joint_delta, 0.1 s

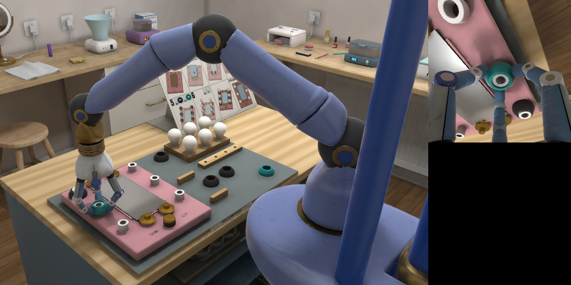R joints -26 50 11 79 -9 53 8, 501 303 61, -1 0 -100, 86 51 -1, 39, tips 0 -27 146, 24 14 146, -24 14 146. Torso joints 572. Base. Camera -315 753 696, 61 -64 -46, -72 -69 1

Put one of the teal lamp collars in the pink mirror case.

R500504499501499495500485t500517493i478486489m522489490 B500500500
